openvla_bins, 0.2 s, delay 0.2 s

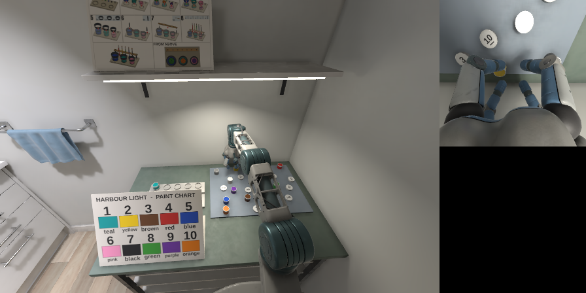R 77 112 1010, -1 76 65, -76 -43 49, 47, tips 0 -33 157, 33 0 157, 0 33 157, -33 0 157. Base. Camera 1565, 0 -81 -59

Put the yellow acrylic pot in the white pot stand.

132 129 132 128 128 128 75 128 128 128 128 128 128 128 128 128 128 128 128 128 128 128
